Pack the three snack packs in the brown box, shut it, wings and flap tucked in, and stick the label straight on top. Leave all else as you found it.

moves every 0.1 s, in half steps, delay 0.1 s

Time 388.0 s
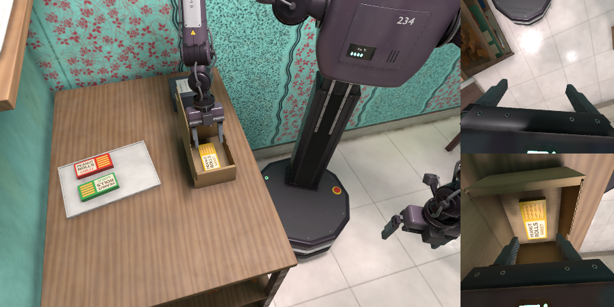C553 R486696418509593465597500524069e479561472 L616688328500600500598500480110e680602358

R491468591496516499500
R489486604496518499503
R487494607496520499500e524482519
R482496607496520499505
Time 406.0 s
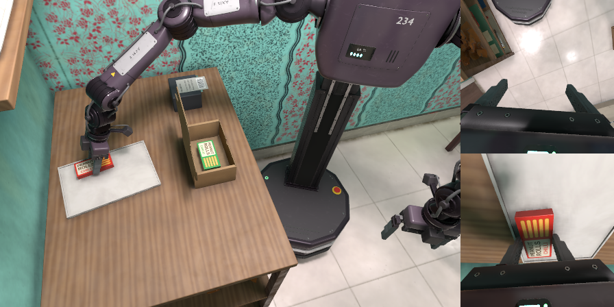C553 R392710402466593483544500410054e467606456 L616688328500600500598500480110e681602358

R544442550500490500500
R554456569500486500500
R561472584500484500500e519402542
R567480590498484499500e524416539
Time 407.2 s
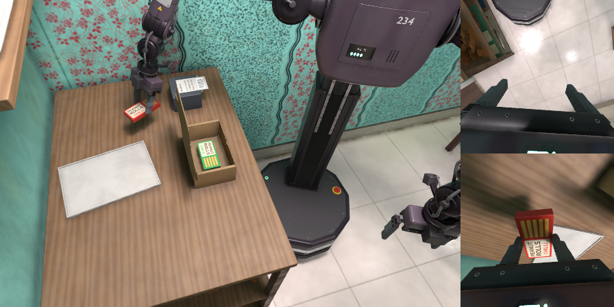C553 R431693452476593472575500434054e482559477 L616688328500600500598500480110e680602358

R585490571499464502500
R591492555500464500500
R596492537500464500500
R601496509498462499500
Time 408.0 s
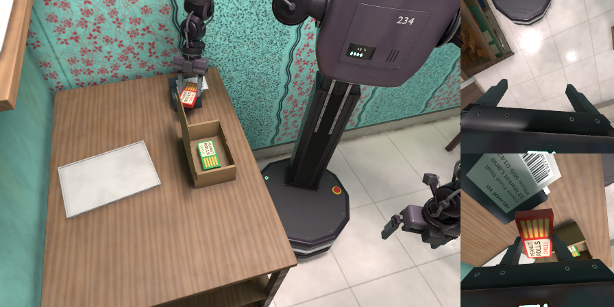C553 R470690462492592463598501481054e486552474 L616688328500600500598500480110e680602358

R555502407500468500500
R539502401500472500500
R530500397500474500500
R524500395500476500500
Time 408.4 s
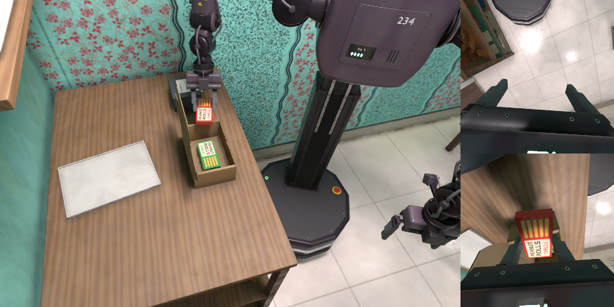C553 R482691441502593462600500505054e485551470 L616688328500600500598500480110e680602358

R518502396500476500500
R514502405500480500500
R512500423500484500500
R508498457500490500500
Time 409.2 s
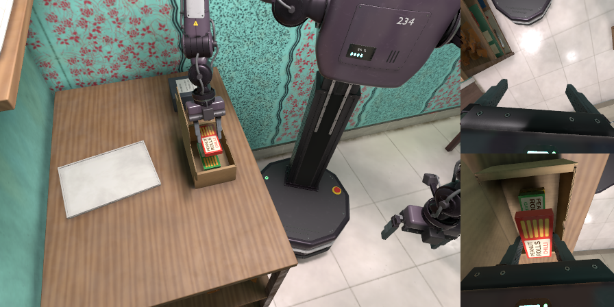C553 R487692413510593464596500527054e480557467 L616688328500600500598500480110e681602358

hold
R502502501
R502502501
hold
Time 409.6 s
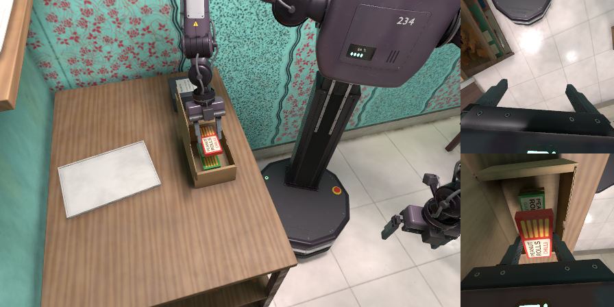C553 R487692412510593464596500527054e479557467 L616688328500600500598500480110e680602358

hold
R497518501
R494538498
R494552498
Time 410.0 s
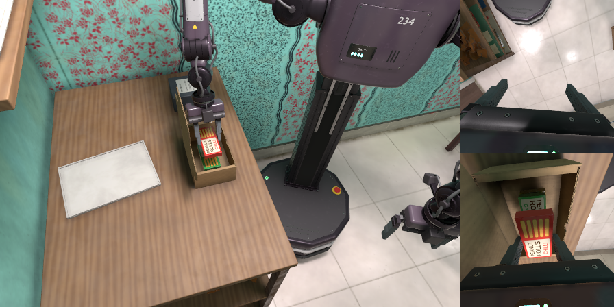C553 R486697412510593464596500527054e477562466 L616688328500600500598500480110e680602358

R499556502
R502544504
R503528502500500500515
R504512501
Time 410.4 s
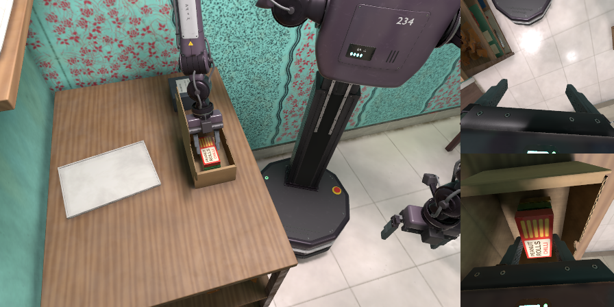C553 R485706412511593464596500527054e472570465 L616688328500600500598500480110e680602358

R502502501
hold
hold
hold
hold
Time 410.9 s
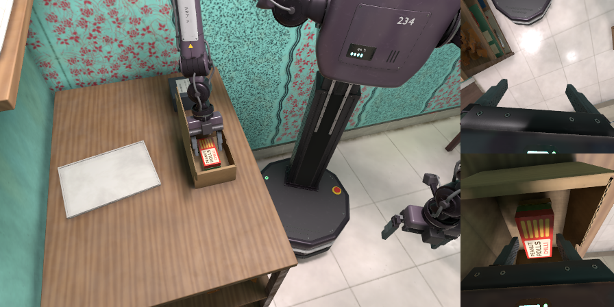C553 R485707412511593464596499527069e472572465 L616688328500600500598500480110e680602358

hold
R502496501
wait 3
R502494501 L502496501
R503486502e498488496 L502486501e498488499
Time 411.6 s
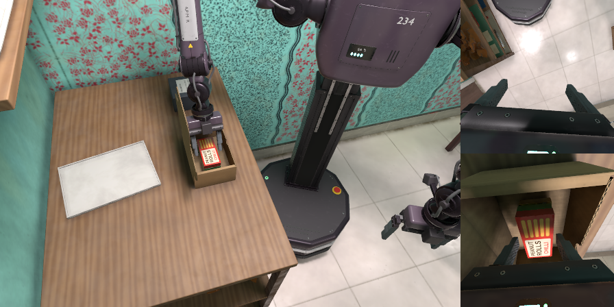C553 R485707412511593464596499527069e472572465 L616688328500600500598500480110e680602358

R503474502e498478496 L503474502e498474499
R502464501e498468499 L503464502e498464499
R502454501e502458501 L503454502e498460499
R503448502e502454501 L502450501e498458499
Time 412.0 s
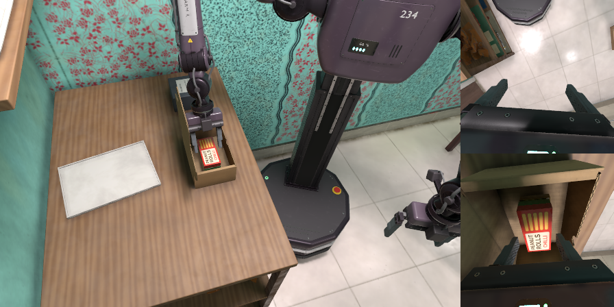C553 R485702412511593464596500527069e472567465 L616683328500600500598500480110e681597358

R503452502e500456500 L502452501e497458498
R502454501e500458500 L503454502e497456498
R502460501e498464499 L502460504e497460498
R502460501e498464499 L501462503e497462498
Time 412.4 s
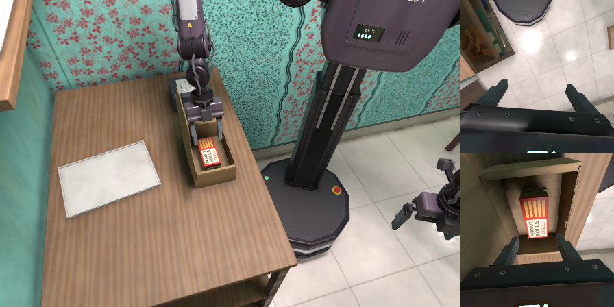C553 R485691412511593464596500527069e472556465 L616672328500600500598500480110e681587358

R502460501e500462500 L502460501e497462498
R502462504e500466500 L503462502e498466499
R503462502e499466502 L503464502e498466499
R502462501e497466501 L503464502e497464498
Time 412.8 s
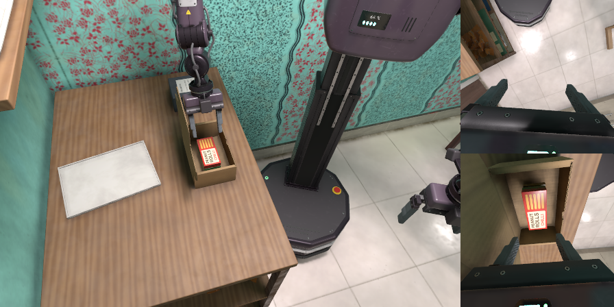C553 R485683412511593464596500527069e472547465 L616663328500600500598500480110e681578358

R502460501e498464499 L502460501e497462498
R503462502e498466499 L502462501e497462498
R503462502e498466499 L503462502e497462498
R503464502e497468501 L503464502e497464498
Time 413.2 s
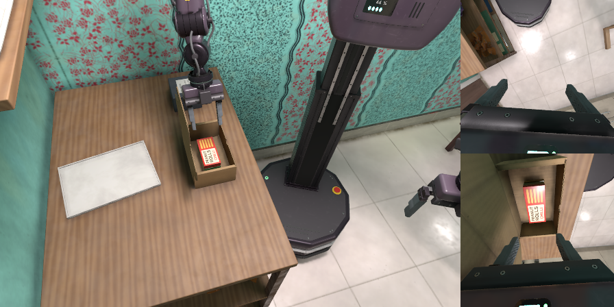C553 R485674412511593464596500527069e472539465 L616655328500600500598500480110e681570358

R502470501e496476499 L503472502e496466499
R502484501e494488498 L503484502e496480499
hold
hold
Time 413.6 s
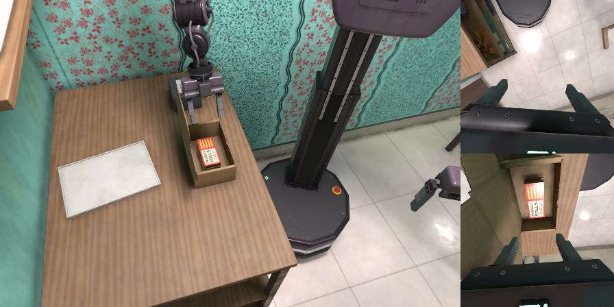C553 R485668412511593464596500527069e472533464 L616649328500600500598500480110e681563358

L502498501
hold
R502496504
L501498503
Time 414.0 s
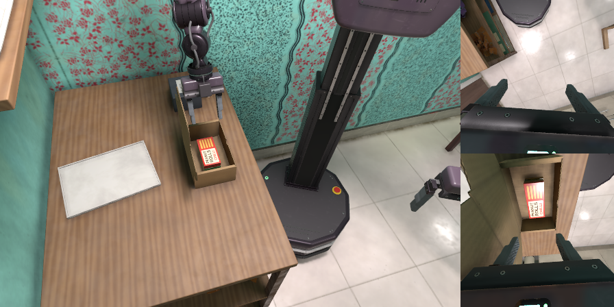C553 R485669412511593464596499527069e471533464 L616649328500600500598500480110e681563358

L497502505499504502500
L487506508499510504500
L474508513500516507500e490522498
L460510519499524509500e487532498
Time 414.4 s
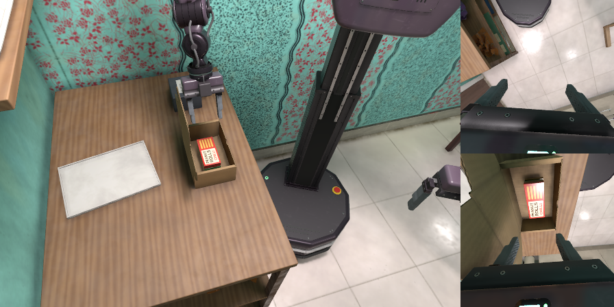C553 R485668412511593464596500527069e472533464 L614650329499600500597501476110e680564358

L451514525496530512500e490534500
L442516528496534517500e491540503
L434514532495538518500e487552505
L427512535494540520500e486560510
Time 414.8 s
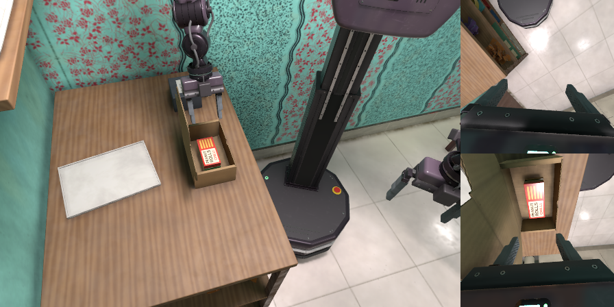C553 R485668412511593464596499527069e472533464 L603653334489599499589509456110e678571358

L422510539491542523500e485564514
L419504539487542525500e486568520
L421500537486540527500e486572527
L426496534483538527500e487572533
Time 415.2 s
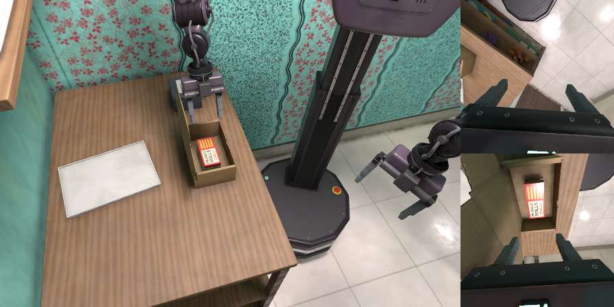C553 R485668412511593464596500527069e472533464 L585656342473596499568518429110e675586361

L432490531482534526500e487574540
L442488523480530525500e489576548
L454488514477526523500e492572553
L467488506476520520500e492570560
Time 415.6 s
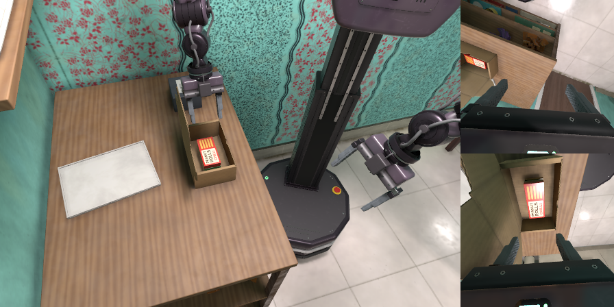C553 R485668412511593464596499527069e472533464 L570654348454589496542519411110e673602370

L482490497474514516500e493566566
L498496492475510512500e495560570
L514504487478508507500e495552570
L525510485480504501500e494544571
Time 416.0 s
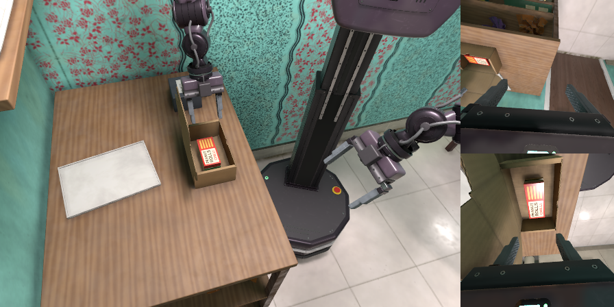C553 R485668412511593464596499527069e472533464 L565652347443581487530506405110e672617384

L536516483482500497500e496538573
L545522485485500494500e498532569
L551526486487500491500e497528564
L553528493488498489500e498522559
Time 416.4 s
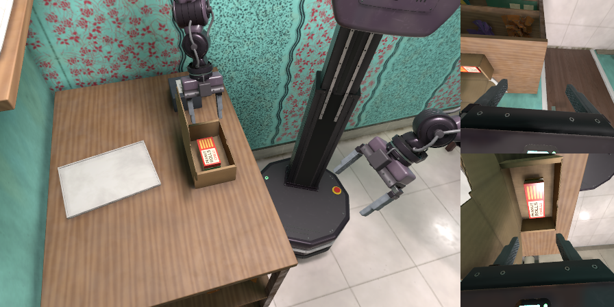C553 R485668412511593464596500527069e471533464 L572656343443579477527492404110e671625400

L554528496491498489500e500516553
L550524498495498489500e498510545
L542520500497498491500e498506535
L533518501497500493500e499504526
